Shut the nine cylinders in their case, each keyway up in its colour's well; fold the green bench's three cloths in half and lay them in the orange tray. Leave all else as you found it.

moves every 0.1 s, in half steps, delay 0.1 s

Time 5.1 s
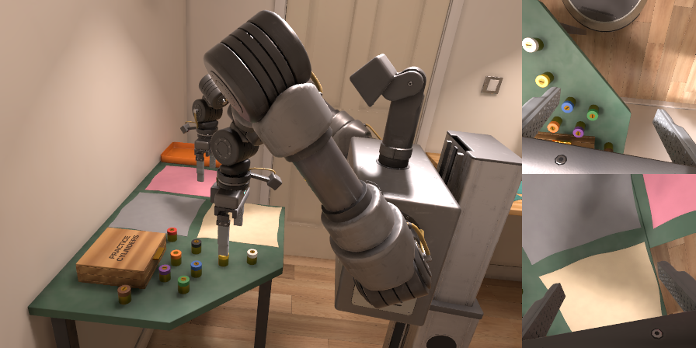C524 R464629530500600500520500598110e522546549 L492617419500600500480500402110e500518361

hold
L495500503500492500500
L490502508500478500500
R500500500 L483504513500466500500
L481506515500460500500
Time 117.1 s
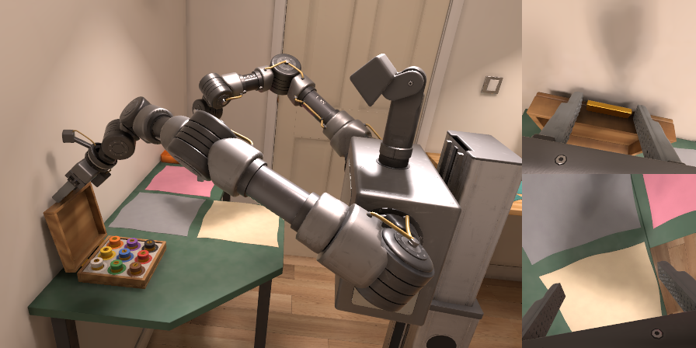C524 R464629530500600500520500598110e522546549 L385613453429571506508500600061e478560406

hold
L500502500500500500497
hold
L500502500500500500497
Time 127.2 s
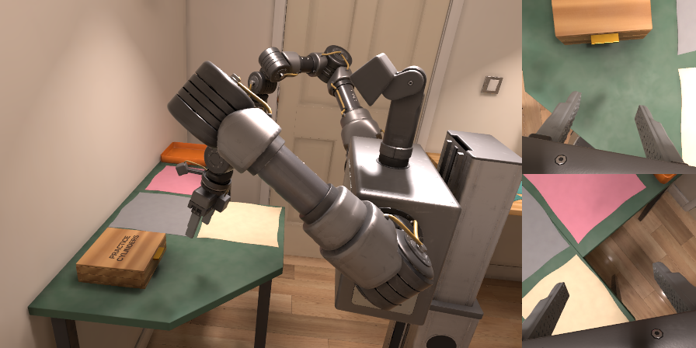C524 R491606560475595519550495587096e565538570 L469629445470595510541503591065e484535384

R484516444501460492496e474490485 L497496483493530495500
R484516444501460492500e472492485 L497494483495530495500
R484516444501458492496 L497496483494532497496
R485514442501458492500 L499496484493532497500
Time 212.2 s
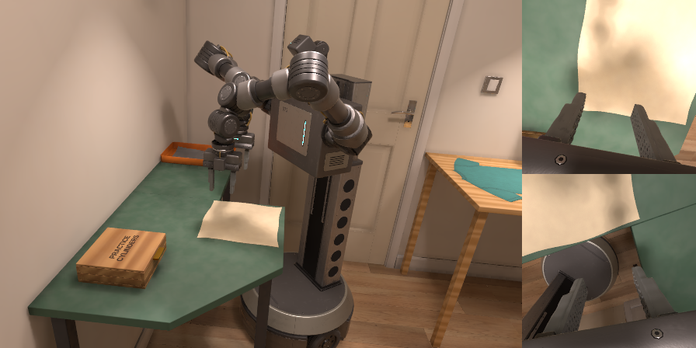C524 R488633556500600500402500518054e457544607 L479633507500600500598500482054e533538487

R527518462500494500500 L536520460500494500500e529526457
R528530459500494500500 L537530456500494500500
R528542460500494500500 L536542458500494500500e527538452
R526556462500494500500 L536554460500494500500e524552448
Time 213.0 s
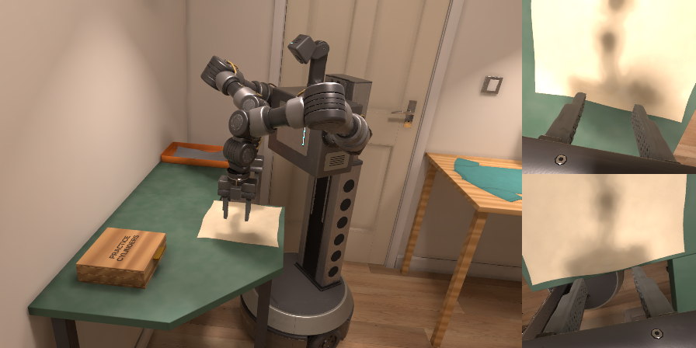C524 R498651542500600500401500510054e466557589 L492651492500600500599500490054e543554469

R508552491 L508552491e498554477
R505546495 L505546493e497546483
R503538496 L503540496e494532491
R500528498 L502528500
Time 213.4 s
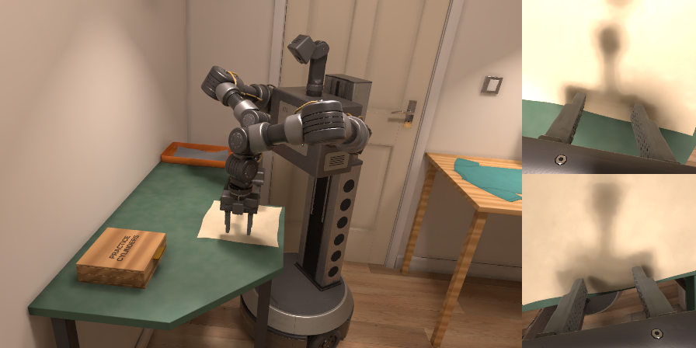C524 R499660540500600500401500510054e466563586 L494660490500600500600500490054e543561465

R500520500 L500518502
L500510500
L500504500
hold
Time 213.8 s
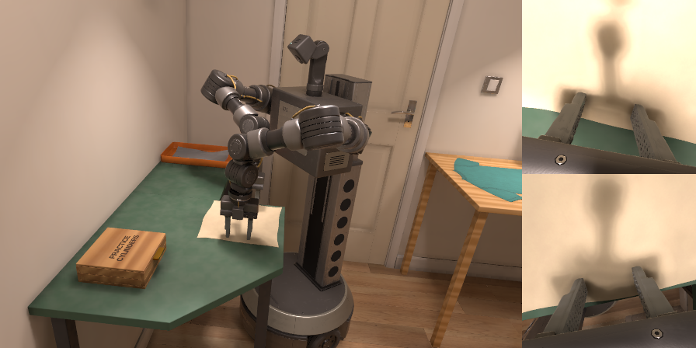C524 R499663540500600500401500510054e466566585 L494663490500600500600500490054e542564465

hold
R500502500 L500502500
R500504500500500500493 L500504500500500500493
hold
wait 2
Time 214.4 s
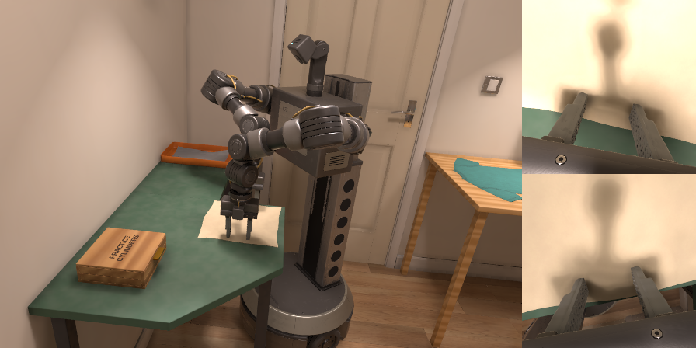C524 R499663540500600500401500510048e466566585 L494663490500600500600500490048e542564465

R498504500500500500494 L500504500500500500494
hold
hold
hold
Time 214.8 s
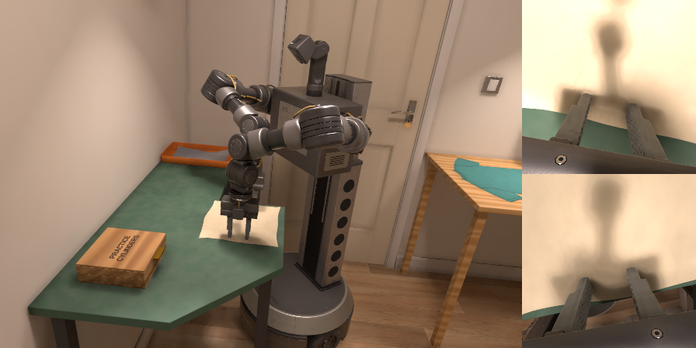C524 R499663540500600500401500510042e466566585 L494663490500600500600500490042e541564465

R498504500500500500493 L500504500500500500493
hold
hold
hold
R500504500500500500494 L498504500500500500494
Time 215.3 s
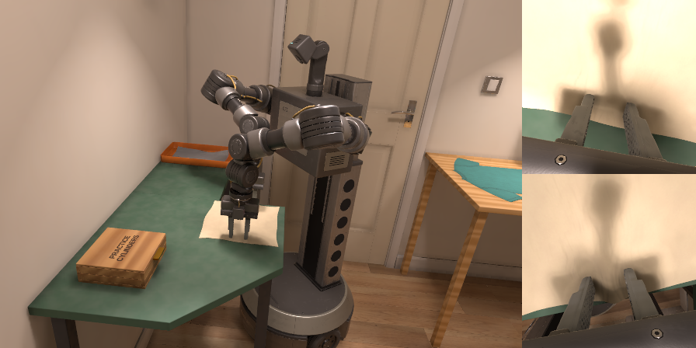C524 R499663540500600500401500510036e466566585 L494663490500600500600500490036e541564465

hold
hold
hold
R500504500500500500493 L500504500502500500493
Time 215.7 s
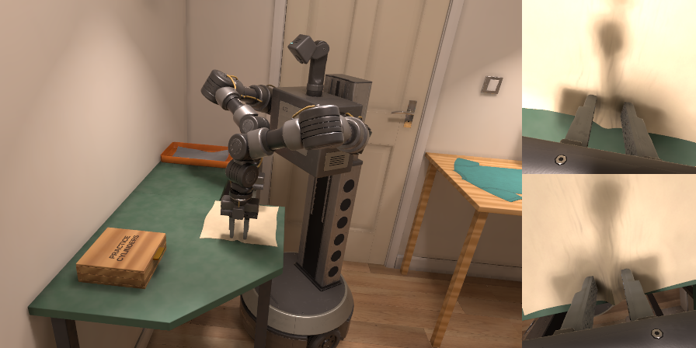C524 R499663540500600500401500510030e466566585 L494663490500600499600500490030e541564465

hold
hold
hold
R498504502500500500494 L498504500500500500494
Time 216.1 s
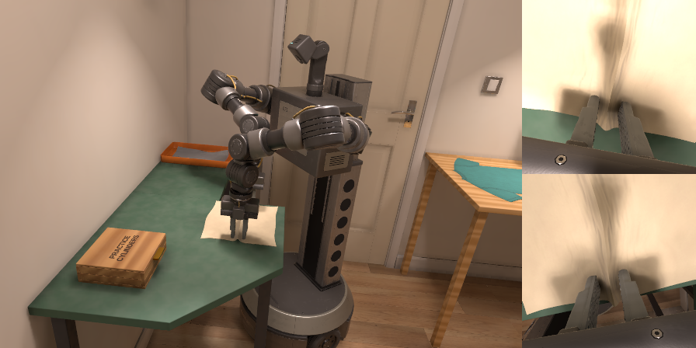C524 R499663540500600500401500510024e466566585 L494663490499600500600501490024e542564465

hold
hold
hold
R498504500502500500493 L500504500500500500493
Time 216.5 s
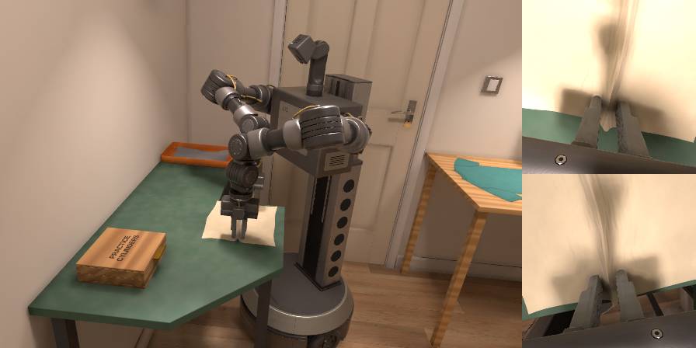C524 R499663540500600500401500510018e466566585 L494663490499600500600501490018e542564465

hold
hold
hold
R498504500500500500496 L500504500500500498496
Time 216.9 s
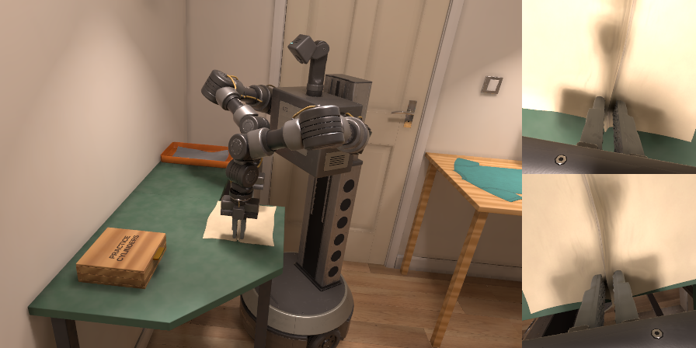C524 R499663540500600500401500510012e466566585 L494663490499600500600501490012e542564465

hold
hold
hold
R498504500500500502495 L500504500500500500495
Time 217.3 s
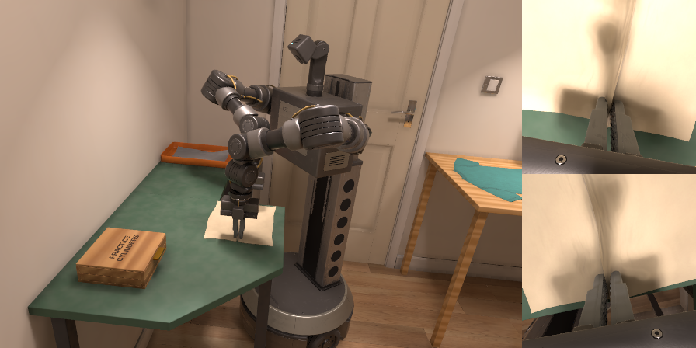C524 R499663540500600500401500510006e466566585 L494663490500600500600500490006e541564465

hold
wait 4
R500500500 L500500500
R500496500 L500496500
R500490500 L500490500
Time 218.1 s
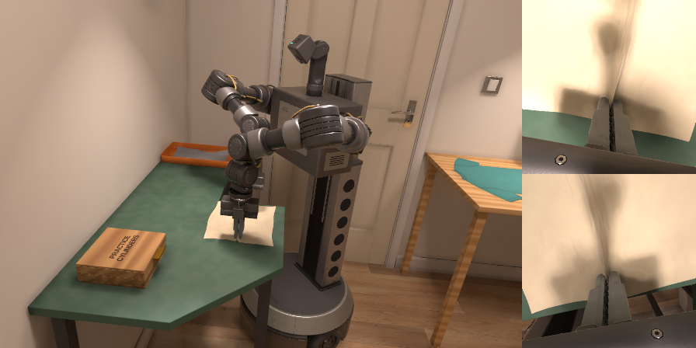C524 R499663540500600500401500510002e466566584 L494663490500600499600500490002e541564465

R500484502 L500484500
R500476502 L500476500
R500472502 L500472500
R500466500 L500466500
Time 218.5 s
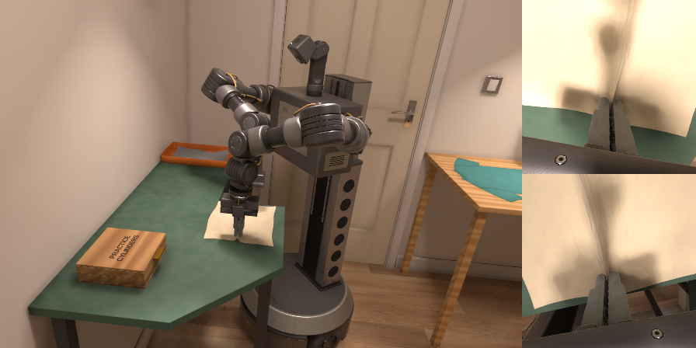C524 R499660540500600500401500510002e466563586 L494660490500600500600500490002e543562465

R500462500e506468509 L500462500
R500456500 L500456500
R502454500 L500454500
R502454500 L500454500
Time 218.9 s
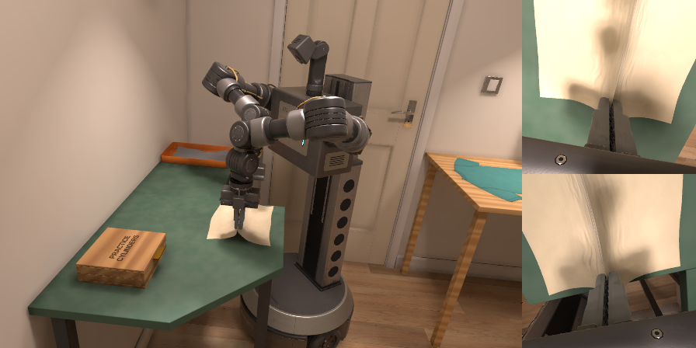C524 R499653540500600500401500510002e467559587 L494653490500600500600500490002e544558466

R500454500 L500454500
R498456502 L500454500
R500456500 L500456500
R502460500 L500458500
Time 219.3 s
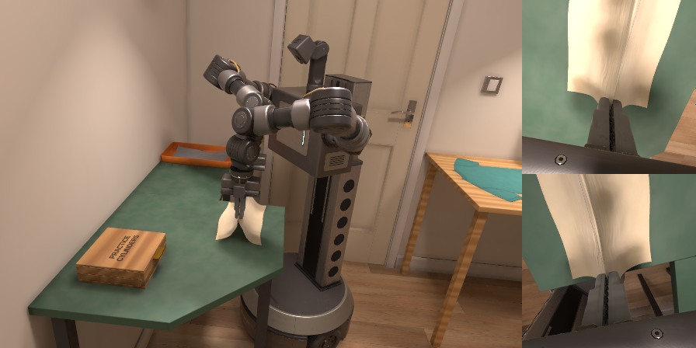C524 R499644540500600500401500510002e468553589 L494644490500600500600500490002e547553467

R500460500 L500462500
R500464502 L500464500
R500468502 L500470500
R500482502 L500480500
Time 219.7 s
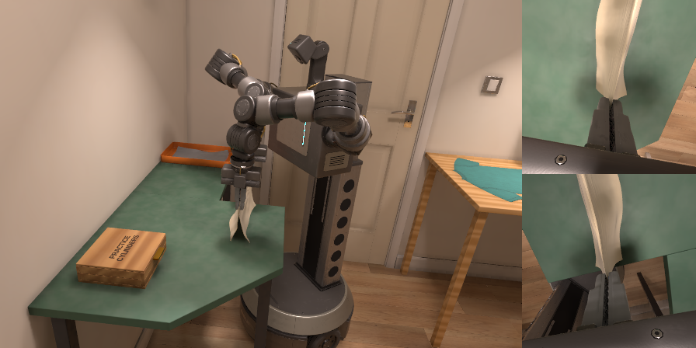C524 R499636540500600500401500510002e469548591 L494636490500600500600500490002e549549468

R500492500
Re504494503
Le502494502
hold
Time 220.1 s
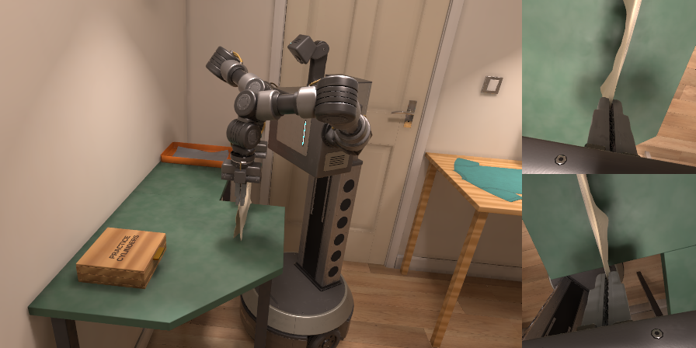C524 R499634540500600500401500510002e470546592 L494634490500600500600500490002e549547469

hold
hold
hold
hold
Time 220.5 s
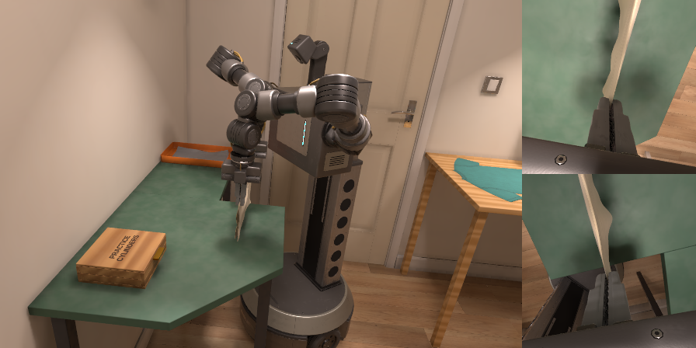C524 R499634540500600500401500510002e470546592 L494634490500600500600500490002e549547469

hold
hold
hold
hold
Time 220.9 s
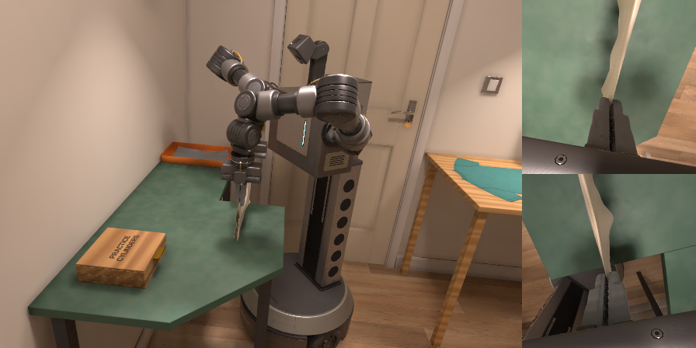C524 R499634540500600500401500510002e470546592 L494634490500600500600500490002e549547469

hold
hold
hold
hold
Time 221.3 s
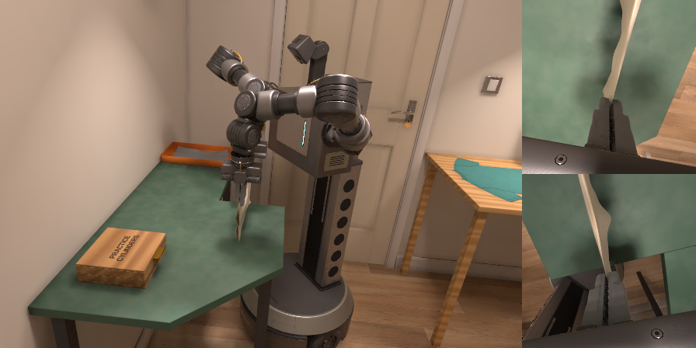C524 R499634540500600500401500510002e470546592 L494634490500600500600500490002e549547469

hold
hold
hold
hold
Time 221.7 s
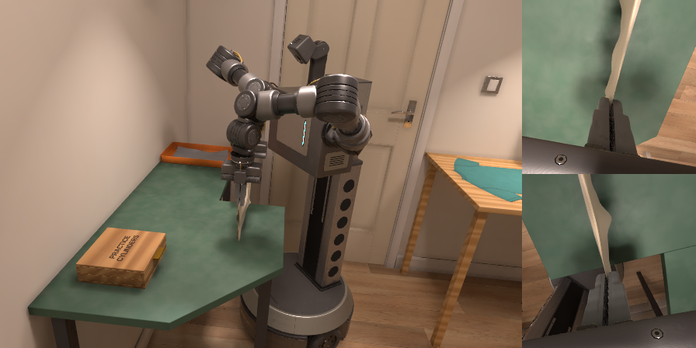C524 R499634540500600500401500510002e470546592 L494634490500600500600500490002e549547469

hold
R498494502500502500500 L493492503500504500500
R497486504500506500500 L485484505500508500500
R495478505500512500500 L474478507498510500500
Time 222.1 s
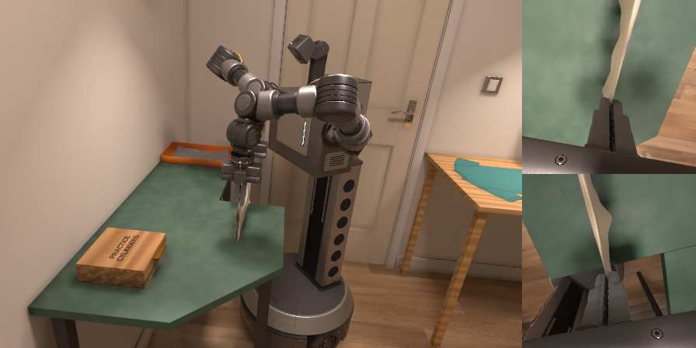C524 R499634540500600500401500511002e470546592 L493634490500600500599500490002e549547470

R493478505500514498500 L468478508498512500500
R491476504502516498500 L462476509496516501500
R489476504502518500500 L457476512496520501500
R487478504502522500500 L452478515496522501500
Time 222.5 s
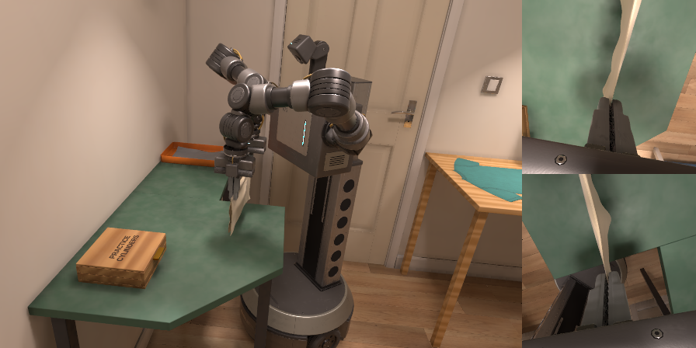C524 R497629541500600501402500519002e469544594 L488629492500600499598500481002e545544474

R487482506500524500500 L450482517496524501500
R485486505500524500500 L446486516495524503500
R485492503502524500500 L444492518498524502500
R486496501502524500500 L446496518498524502500
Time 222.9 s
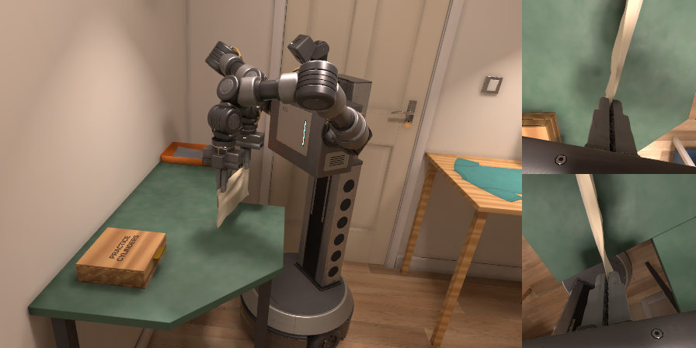C524 R495626542500600501406500534002e468543596 L478626495499600496594500466002e537541481

R486498501502526498500e495500505 L446498518495526503500
R486500501500526498500e497494507 L445500520495526503500
R486500501500526500500 L447500523495526503500
R484500499500524500500 L451500521495524503500e468482553
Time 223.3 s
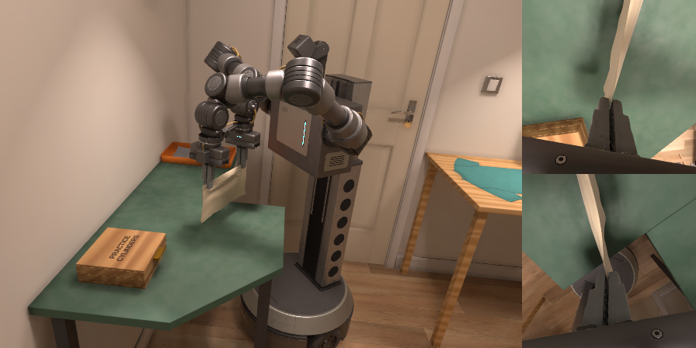C524 R492625542501600502414500551002e467542597 L466625499496600494586500449002e527541490

R486500497500520498500e486518497 L456500518497520504500e476466563
R488500498502518498500e481532494 L462498517498518502500e482464564
R490498500502516500500e480538490 L469498514498516502500e484474552
R490500500502512500500e483534491 L475498512498512502500e489484539
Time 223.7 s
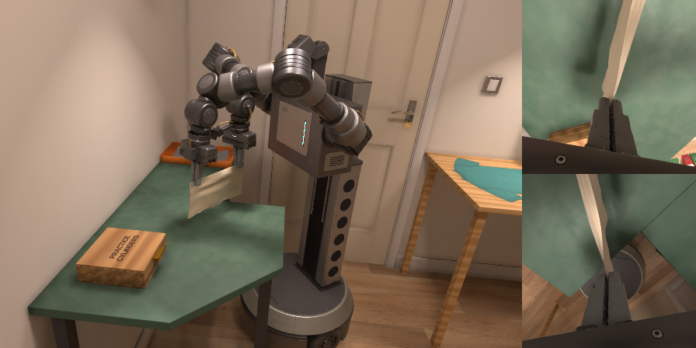C524 R489625542502600502421500561002e465545597 L458625502494600493579500439002e523537499

R492500499500508500500e489522494 L482498507500508502500e493490527
Re494512497 L489498504500506502500
hold
hold
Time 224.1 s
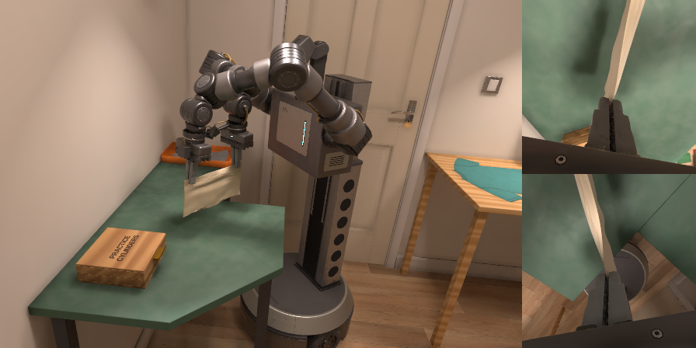C524 R488625541502600503425500566002e463550596 L454625504493599492575500434002e521534505

hold
hold
hold
hold
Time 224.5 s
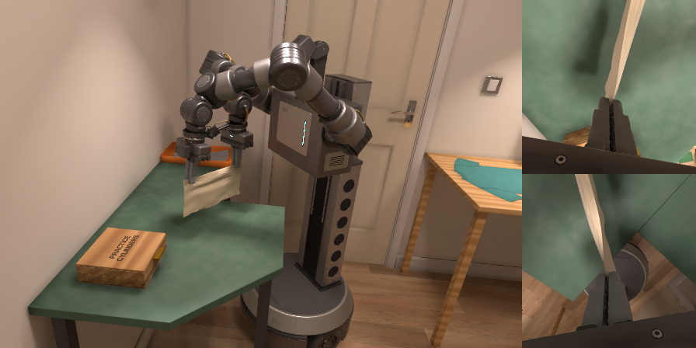C524 R488625541502600503425500566002e463550596 L454625504493599492575500433002e521534505

hold
hold
hold
hold
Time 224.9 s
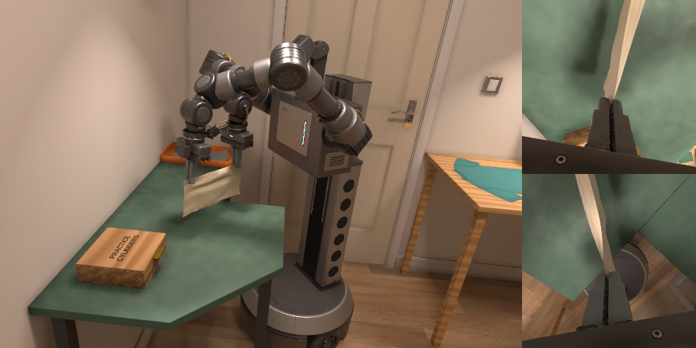C524 R488625541502600503425500566002e463550596 L454625504493599492575500434002e521534505

hold
hold
hold
hold
B500500494
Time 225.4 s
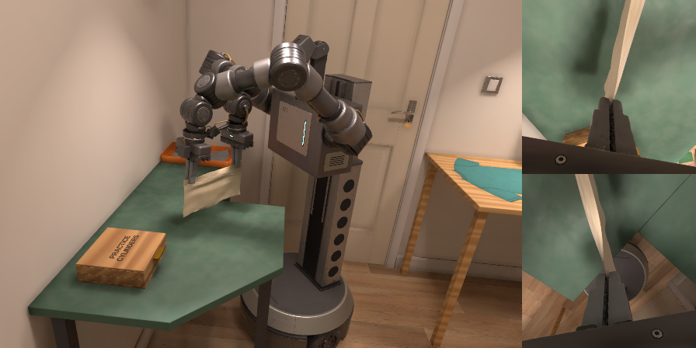C524 R488625541502600503425500566002e463550596 L454625504493599492575500434002e521534505

B500500485
B500500472
R502500500 L497500504 B500500462
B500500452
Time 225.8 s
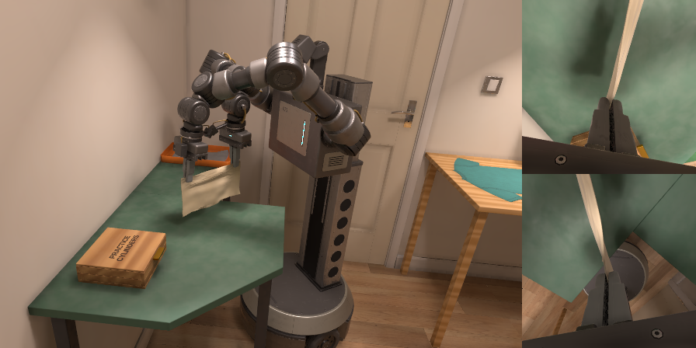C524 R484625545502600503428500570002e462550603 L449625510492599493571500430002e514534508

R502500498498500498500 L497500504 B500500443
B500500435
B500500428
B500500424
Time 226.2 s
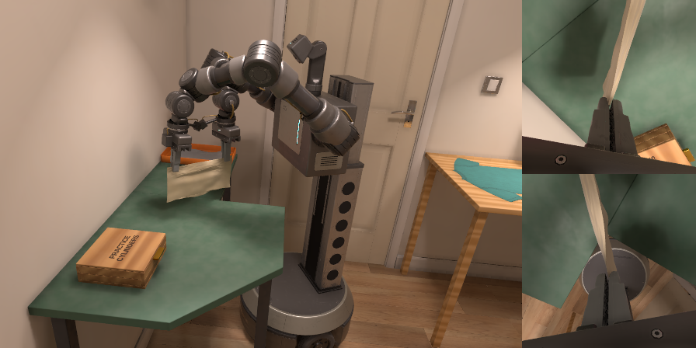C524 R476625558503600502439501579002e462551616 L436625528491599494560500420002e501534516

R502498500 B500500419
L502498502 B500500417
B500500416
B500500416
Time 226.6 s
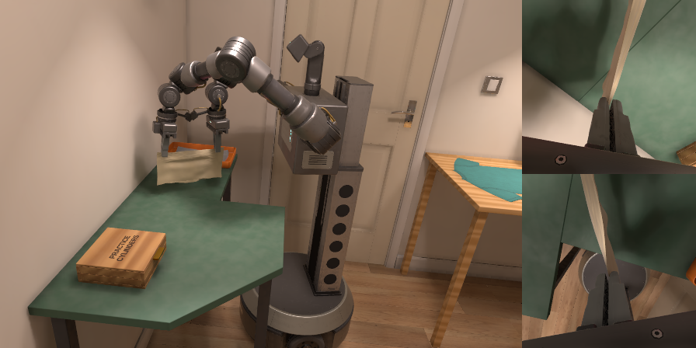C524 R466625583504600500461501592002e468551646 L419625565490599496538500407002e477534539

B500500418
L500500500 B500500421
B500500427
B500500432
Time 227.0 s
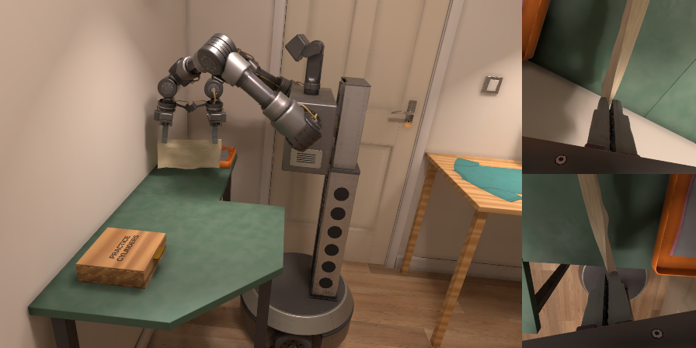C524 R462625607504600499484501599002e479551668 L413625601490599498516500401002e464534562

B500500440
B500500449
R500500500 L501498496 B500500458
B500500468
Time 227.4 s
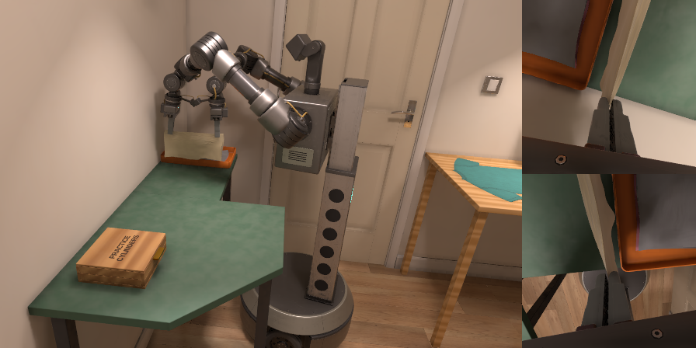C524 R463625623504600499499501600002e487551679 L413625624489599500500500400002e459534575

R502500500502502500500 L499500496 B500500479
R502500500 B500500490
R502500502 L499500496
R500500502502500498500
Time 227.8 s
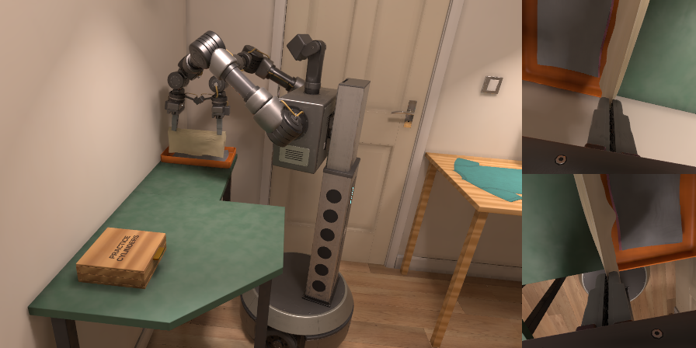C524 R465625631503600499506501600002e492550684 L415625634489599501494500400002e456534582

hold
hold
hold
hold
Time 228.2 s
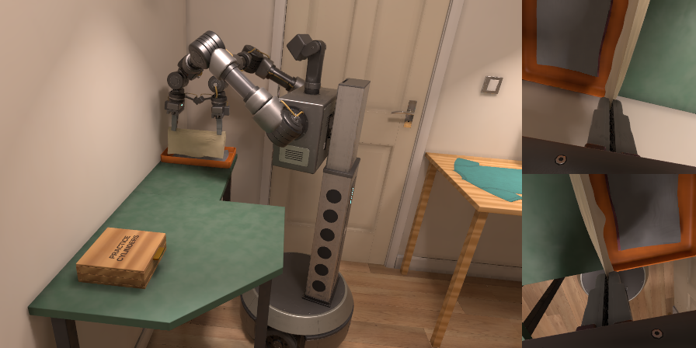C524 R464625631504600500506500600002e492550683 L414625634489599501494500400002e456534582

hold
hold
hold
hold
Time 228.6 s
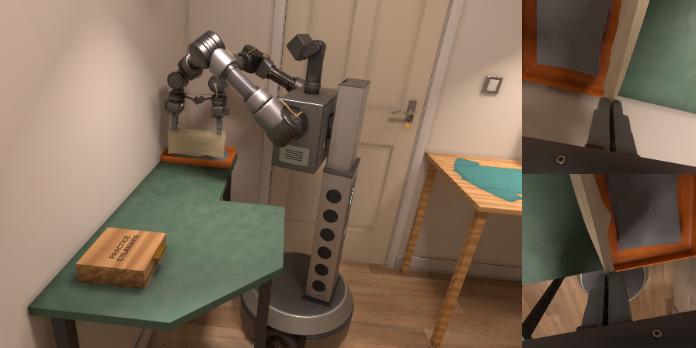C524 R464625631504600500506500600002e492550683 L414625634489599501494500400002e456534582

hold
hold
hold
hold
